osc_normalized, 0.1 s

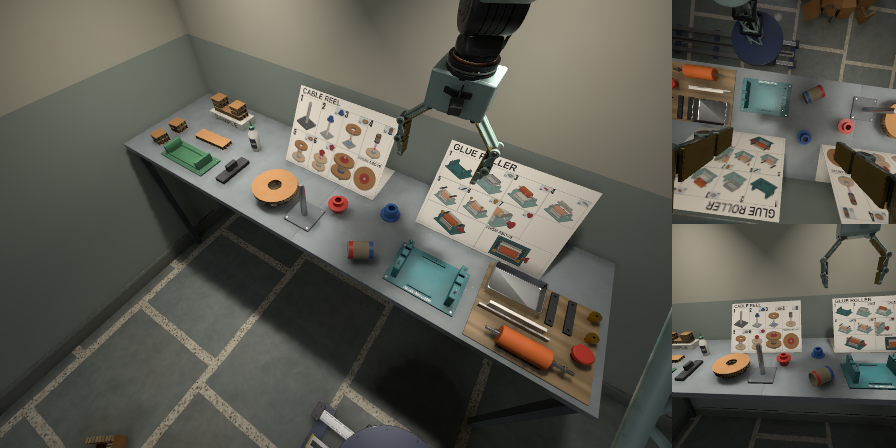R 646 351 355, 0 0 -100, 0 100 0, 176. Base. Camera 42 251 864, 50 33 -80, 55 -84 0

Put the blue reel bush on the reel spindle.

[0.007, 0.012, -0.028, 0.000, 0.000, 0.000, -1.00, 0.000, 0.000, 0.000]
